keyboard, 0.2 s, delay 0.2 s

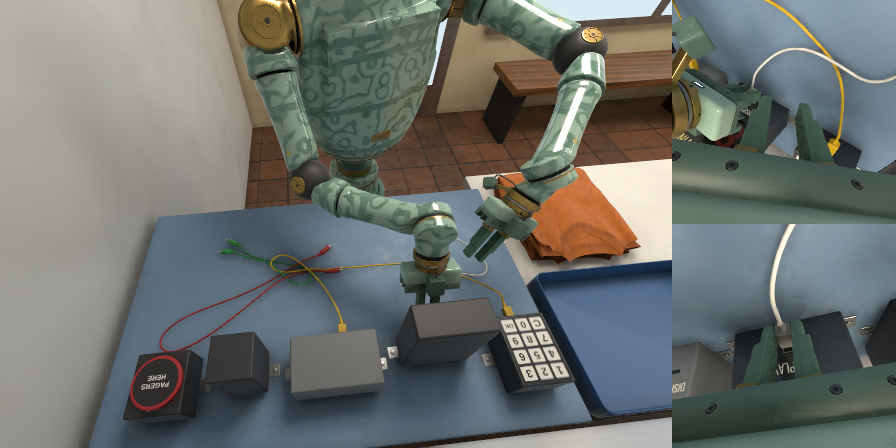R 182 664 250, 5 88 -47, 100 0 9, 16. L 290 593 354, -48 80 -36, 86 50 -4, 26. Base. Camera 709, -2 80 59, 100 2 0

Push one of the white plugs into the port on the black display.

R> w3 x16
